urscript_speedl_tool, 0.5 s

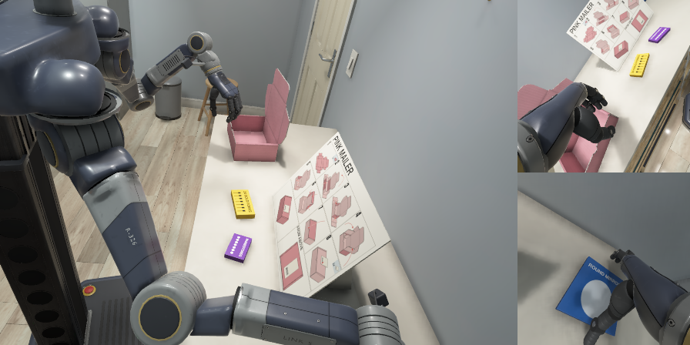R 344 630 234, 0 100 0, 98 0 -19, 96, tips 15 -36 106, 21 130 107, 4 131 108, -13 131 105, -30 122 87. L -55 478 1007, 0 100 0, -88 0 48, 44, tips 15 -17 125, 21 -76 126, 4 -76 125, -13 -77 121, -27 -79 110. Base. Camera 660, 8 56 82, 99 -15 0

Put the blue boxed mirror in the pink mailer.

speedl(in_tool([0.000, 0.000, 0.033, 0.00, 0.00, 0.00]), a=5) # right
rq_move(0) # right
set_thumb([0.000, 0.020, 0.017]) # right
set_index([0.000, -0.020, 0.019]) # right
set_middle([0.000, -0.021, 0.018]) # right
set_ring([0.000, -0.024, 0.018]) # right
set_little([0.006, -0.025, 0.026]) # right
speedl(in_tool([0.000, 0.000, 0.000, 0.00, 0.00, 0.00]), a=5) # left
rq_move(138) # left
set_thumb([0.000, 0.000, 0.000]) # left
set_index([0.000, 0.000, 0.000]) # left
set_middle([0.000, 0.000, 0.000]) # left
set_ring([0.000, 0.000, 0.000]) # left
set_little([0.000, 0.000, 0.000]) # left
set_base([0.000, 0.000, 0.000])
